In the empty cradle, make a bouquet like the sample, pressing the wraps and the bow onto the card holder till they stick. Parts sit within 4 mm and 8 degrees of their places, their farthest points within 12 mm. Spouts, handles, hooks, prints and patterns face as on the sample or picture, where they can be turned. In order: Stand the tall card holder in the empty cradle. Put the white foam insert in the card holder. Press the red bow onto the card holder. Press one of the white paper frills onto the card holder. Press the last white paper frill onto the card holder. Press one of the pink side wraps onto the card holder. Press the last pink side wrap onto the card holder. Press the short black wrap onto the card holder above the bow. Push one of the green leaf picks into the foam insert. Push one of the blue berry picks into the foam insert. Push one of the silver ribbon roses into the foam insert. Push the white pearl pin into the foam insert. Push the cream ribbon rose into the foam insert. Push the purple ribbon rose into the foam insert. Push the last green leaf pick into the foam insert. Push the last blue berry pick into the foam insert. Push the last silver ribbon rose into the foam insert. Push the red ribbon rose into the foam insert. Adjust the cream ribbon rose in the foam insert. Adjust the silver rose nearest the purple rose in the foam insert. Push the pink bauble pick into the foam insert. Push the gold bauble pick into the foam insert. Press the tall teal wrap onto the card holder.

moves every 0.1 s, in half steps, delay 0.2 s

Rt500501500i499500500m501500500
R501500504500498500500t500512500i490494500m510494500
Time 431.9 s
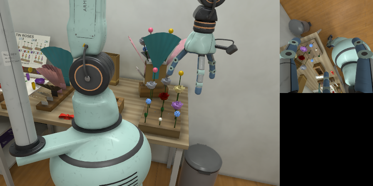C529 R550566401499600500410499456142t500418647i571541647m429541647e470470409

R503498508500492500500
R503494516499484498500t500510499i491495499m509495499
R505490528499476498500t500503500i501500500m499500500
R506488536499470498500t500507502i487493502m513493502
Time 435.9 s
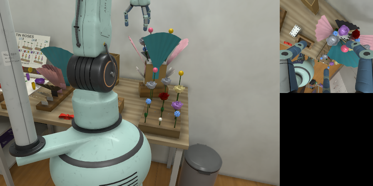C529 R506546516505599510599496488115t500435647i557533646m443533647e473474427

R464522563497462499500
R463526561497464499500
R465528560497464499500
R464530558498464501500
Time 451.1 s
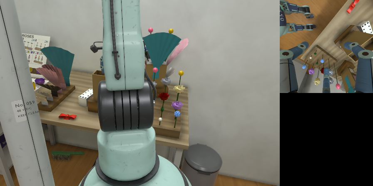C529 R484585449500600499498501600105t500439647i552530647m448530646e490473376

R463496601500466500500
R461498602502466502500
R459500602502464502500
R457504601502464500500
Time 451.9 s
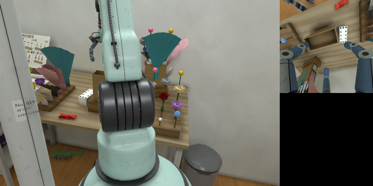C529 R467586492501600498447502585105t500439647i553531647m448530646e482491411

R447562551502462500500
R446578537502464502500
R447588523502466502500
R449592512502468502500
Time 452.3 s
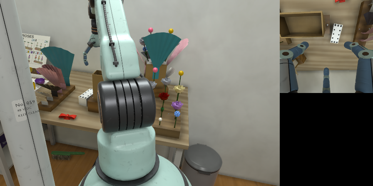C529 R455598505501600498425502567105t500439647i553531647m448530646e477507424

R453596501502470500500
R462592493500476500500
R472580491500482502500
R480558494502488502500
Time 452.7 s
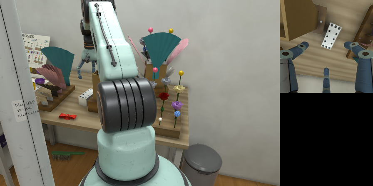C529 R445618507501600499412502547105t500439647i553531647m448530646e470520431

R491540494
R495528495500498500500
R498516498
R498506500
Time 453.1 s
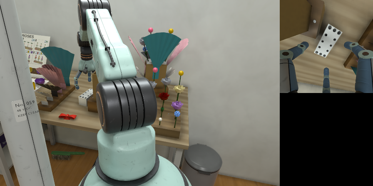C529 R441630506501600499409501540105t500439647i553531647m448530646e467527433

R500502500
hold
hold
hold
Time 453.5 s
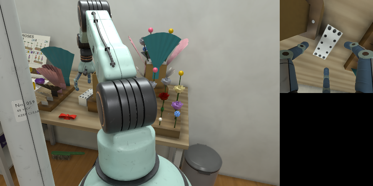C529 R441632505501600499408501540105t500439647i553531647m448530646e466528434

hold
R498508498500498500500t500515500i490494500m511494500
R496520499500496500500
R496532499500496500500i490494500m511494500
R496538499t500503500i490494500m511494500
R498530498500498500500t500501500i491495500m504497500
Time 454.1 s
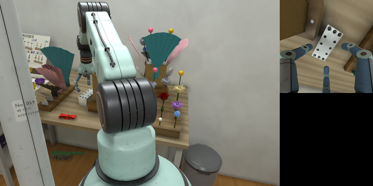C529 R441634505501600499408501539087t500450647i546527647m455526646e466529434

R500520498t500504500i496497500m504497500
R502510500t500505500i497498500m503498500
Rt500505500
R500500500t500502499i496498499
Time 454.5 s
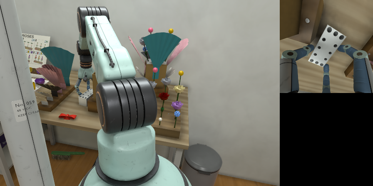C529 R440640505501600499407501537070t500455647i537521647m463521647e465533435

Rt500505499i492495498m506496499
Rt500506499i491494498m508495498
Rt500508499m508494498
Rt500509499i495495499
Rt500506499i499496500m501497500
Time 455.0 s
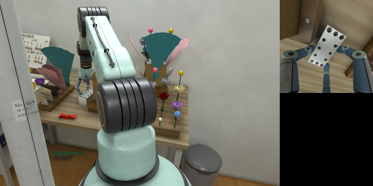C529 R440640505501600499407501537063t500457646i532519646m467520646e465533435

Rt500504499i501497500m498498500
Ri503498501m497498501
Rt500502500m497499501
Ri502499500
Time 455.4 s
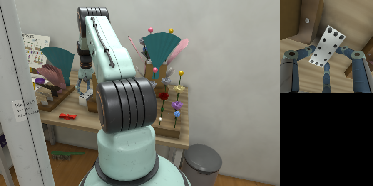C529 R440640505501600499407501537057t500459647i530518646m470518646e465533435

R500498500t500501500i502500500m498500500
R500488500
R500476500
R500462502
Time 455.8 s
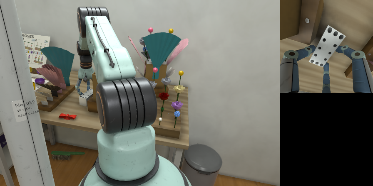C529 R440640505501600499407501537060t500459647i531518647m468519647e465533435

R501452506500502500500
R501446524500510500500
R502448540500520500500t500501500
R509448553500528500500
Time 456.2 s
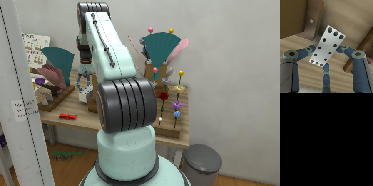C529 R440634505501600499407501537062t500459647i532519647m467519646e466529434

R514444558502534500500
R521446551502536500500m499500500
R524446540502536500500
R528446529504536499500
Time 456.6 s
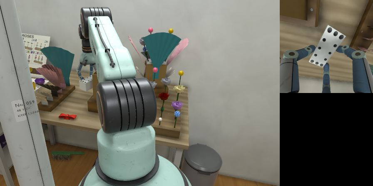C529 R442621516501600500417501555062t500458647i532519647m467519646e468535437

R533446522504536499500
R535444513502536500500
R540444504502536500500
R541444492502536500500
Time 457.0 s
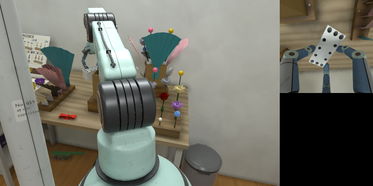C529 R448609523501600502435500576063t500458647i532519647m466520646e471538439

R541442481502536500500
R541444469502536500500
R540448457502536500500
R538452443502536500500
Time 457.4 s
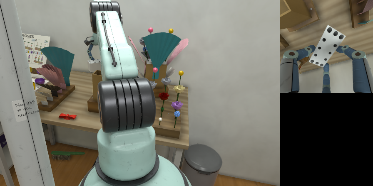C529 R456598523502600503455499589063t500458647i533519647m466520646e476526436

R536456434502536500500
R532462424502536500500
R528470417502536498500
R525482413500534498500
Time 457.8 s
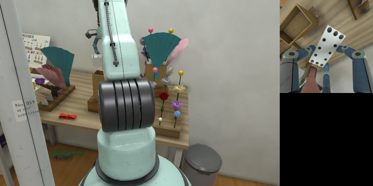C529 R464587512503600504481497598063t500458647i533519647m466520646e480505424

R521492414500532500500
R516504429500526500500
R512512447500518500500
R506516468498510500500
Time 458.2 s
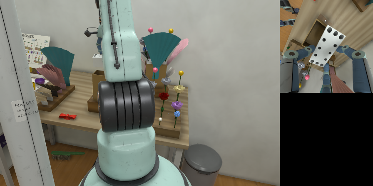C529 R470581494505600505508494600063t500458647i533519647m466520646e483489408

R503516483498506500500
R500512492
R500506498
hold
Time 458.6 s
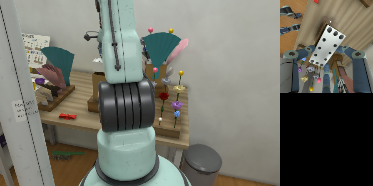C529 R472584484505600505520494598063t500458647i533519647m466520646e484485403

R500502500
hold
hold
hold
R500504502502502500500
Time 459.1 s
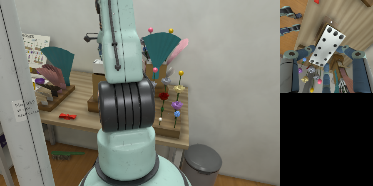C529 R473585483505600504521495598063t500458647i533519647m466520646e484486403

R501508504504502499500
R500512502
R500512500
R497508496
R495502495
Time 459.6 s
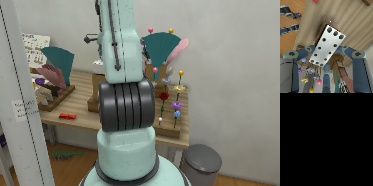C529 R473586484506600506522493597063t500458647i533519647m466520646e483486403

R495500497498500502500
R498504500497500505500
R501512504493500506500
R503516505491500508500
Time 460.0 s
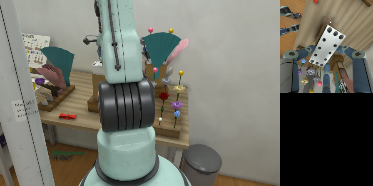C529 R472588483506600506521493597063t500458647i533519647m466520646e483486403

R505516505493500506500
R505516503496500503500
R503520504
R502526502
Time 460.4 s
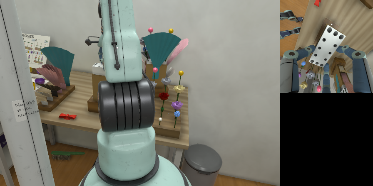C529 R472591484501600501522499598063t500458647i533519647m466520646e484488407

R502524500
R500516500
R500510500
R500506500
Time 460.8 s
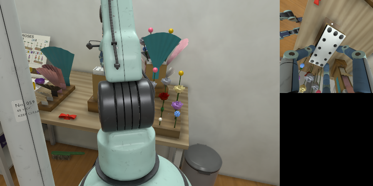C529 R473595484500600500522500598063t500458647i533519647m466520646e484490409

hold
hold
hold
Rt500501500
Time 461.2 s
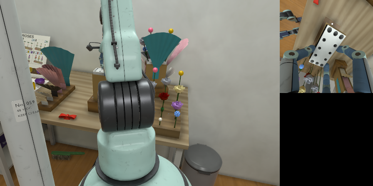C529 R473597484500600500522500598063t500458647i533519647m466520646e484490410

Rt500499500
Rt500498500i502501500m498501500
Rt500496500i504502500m496502500
Rt500490500i511506500m491505500
Rt500492500
Rt500496500
Ri503502500
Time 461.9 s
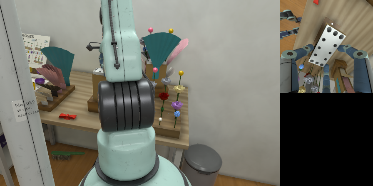C529 R473597484500600500522500598072t500453647i537521647m462522646e484490410

Rt500501500
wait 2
R500494500
R500484500
R500474500
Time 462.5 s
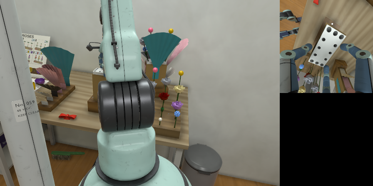C529 R473597484500600500522500598084t500449647i543525647m457525646e484490410

R500470500
R500476500
R500484500498500500500
hold
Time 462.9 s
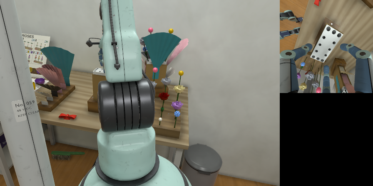C529 R473592484500600500522500598084t500449647i543525647m457525646e484489408

hold
hold
hold
R490500492t500512500i490494500m510494500
R476500482
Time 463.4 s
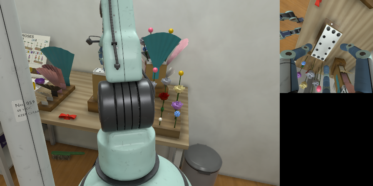C529 R473590484500600499522501598084t500449647i543525647m457525646e484489408

R452500467t500512499i490494500m510494500
R431500451t500513500i489494500m510494500
R419506443498500500500t500503499i497498499m503498499
R417514443498498500500t500510497i488493496m512493496
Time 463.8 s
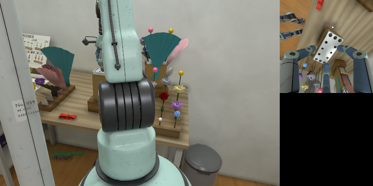C529 R467590480500600499522501598063t500461647i535520647m466520646e483487405

R418536455496496501500t500504500i496498500m504498500
R420558467495496503500t500503501
R426578478493494504500t500502500i497498500m502499500
R438586484492494502500t500512496i485491494m515491495
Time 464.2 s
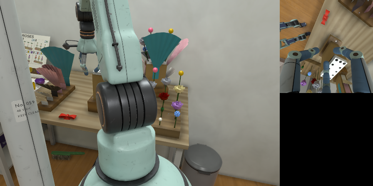C529 R450594469500600498520502598040t500471645i525514645m476514644e476486401

R444594485492494502500t500500501i500500501m500500501
R450594484493494504500t500496502i504503502
R456598482495494503500
R462596485496494501500
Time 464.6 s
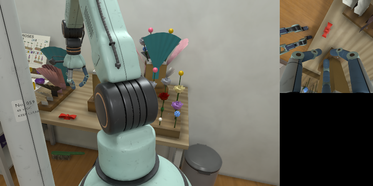C529 R435613465500600493516507598025t500478644i517510644m483510644e467495409

R473578487496496501500
R482562489496498501500
R491542494
R497530495500498500500
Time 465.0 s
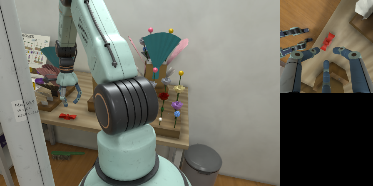C529 R427633461500599488512512599041t500471647i524514647m475514647e458508417

R500516498
R500508500
R500502500
hold
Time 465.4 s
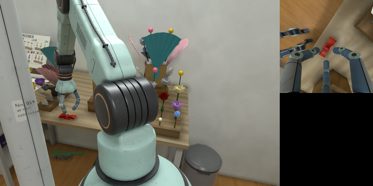C529 R425640460500599487511513599041t500471647i525514647m475514647e456512419

hold
R500500500
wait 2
R498512502
R498526502500500502500
R498536502
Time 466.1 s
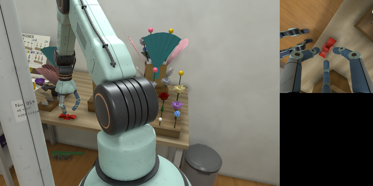C529 R425640460500599487511513599041t500471647i525514647m475514647e456512419

R498538502
R498532500
R500522500
hold
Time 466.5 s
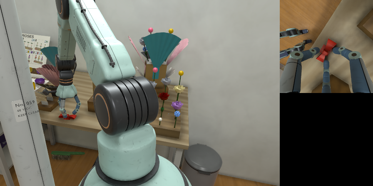C529 R425646460499599487511513599041t500471647i525514647m475514647e455517422

hold
hold
R500504498t500506500i496498501m504499501
R500502498
Rt500506499i496498500m504498500
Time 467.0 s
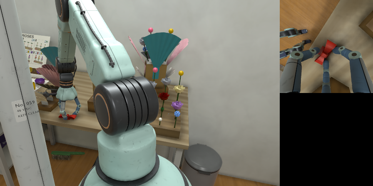C529 R425649460499599488511512599041t500471647i525514646m476513646e454519422

Rt500505500i495497500m505498500
Rt500502499i498499499m502499499
Rt500503499i495498498m505498498
Rt500503498m504498498
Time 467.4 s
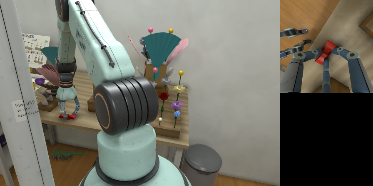C529 R425649460499599488511512599030t500478647i521512647m479512647e454518422

Rt500503499i496498499
R502498500
R500496500
R500492500
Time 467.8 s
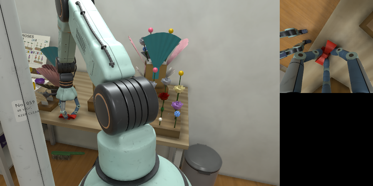C529 R425649460499599488511512599026t500480646i518511646m481511646e454519422

R500490500
R500486500m501499500
R500486500
R500490500
